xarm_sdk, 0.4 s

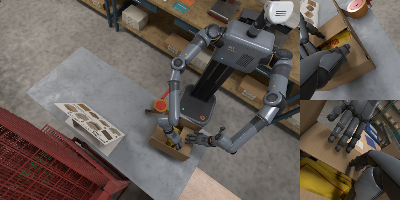R 711 -150 110, 11 0 -99, 27 96 3, 96, tips 17 -11 122, 29 106 124, 6 107 124, -18 107 121. L 641 30 125, -3 27 -96, -9 96 27, 27, tips 58 -103 74, 33 -143 96, 6 -150 105, -22 -145 97. Base. Camera 1035 -256 1299, -40 -12 -91, -42 90 7
right.set_servo_cartesian([711.1, -149.7, 109.5, 178.5, 6.0, 164.2])
right.set_gripper_position(850)
right.move_thumb(17.1, -11.2, 122.5)
right.move_index(29.0, 105.7, 123.6)
right.move_middle(5.6, 107.3, 124.4)
right.move_ring(-18.0, 106.6, 121.1)
left.set_servo_cartesian([640.9, 29.8, 125.0, 164.3, -0.2, -174.4])
left.set_gripper_position(238)
left.move_thumb(57.6, -103.1, 73.8)
left.move_index(33.3, -142.9, 96.5)
left.move_middle(5.6, -149.9, 104.5)
left.move_ring(-21.9, -144.5, 96.7)
base.move(0.0, 0.0, 0.0)

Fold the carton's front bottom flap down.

right.set_servo_cartesian([710.7, -150.7, 106.1, 180.6, 3.6, 164.0])
right.move_thumb(17.4, -12.6, 121.9)
right.move_index(29.4, 106.4, 123.6)
right.move_middle(5.6, 107.4, 125.0)
right.move_ring(-17.7, 107.1, 121.3)
left.set_servo_cartesian([635.3, 43.4, 164.1, 169.1, -0.1, -171.6])
left.set_gripper_position(249)
left.move_thumb(57.5, -103.2, 73.8)
left.move_index(33.0, -142.3, 96.4)
left.move_middle(5.6, -152.0, 102.4)
left.move_ring(-22.2, -144.6, 96.6)
